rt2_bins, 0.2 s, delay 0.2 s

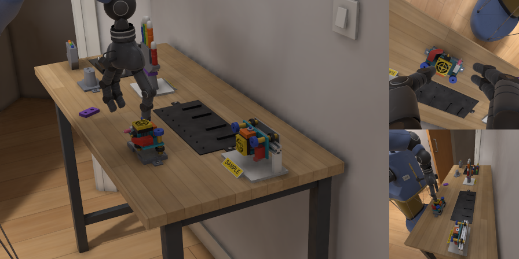R 579 -152 123, 1 1 -100, -60 80 0, 82, tips 0 -53 177, 15 52 178, -15 52 178. Base. Camera 450 -1667 759, 17 89 -42, 98 -21 -5

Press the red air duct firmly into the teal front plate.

0 124 115 126 129 128 181 118 128 128 128 128 128 128 128 128 128 128 128 128
